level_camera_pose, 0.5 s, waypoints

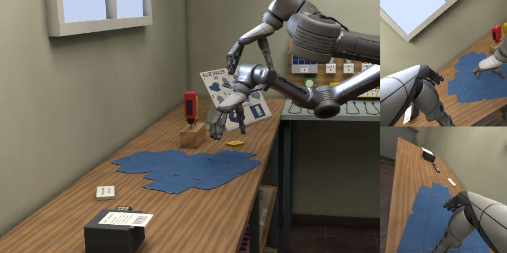R 133 442 1907, 1 100 -3, -83 -1 -55, 104, tips 9 -10 133, 25 112 135, 6 113 135, -11 113 131. L 185 194 1698, 0 100 0, 98 0 -22, 104, tips 9 10 133, 25 -112 135, 6 -112 135, -11 -113 131. Base. Camera 566, -1 21 98, 100 3 0
R533611727501600497417499445104t500500500i500500500m500500500r500500500 L546549674500600500598500478104t500500500i500500500m500500500r500500500 B500500500

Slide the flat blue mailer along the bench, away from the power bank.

L546549674500600500598500478073i492500500m500565449r501570441 B499499500
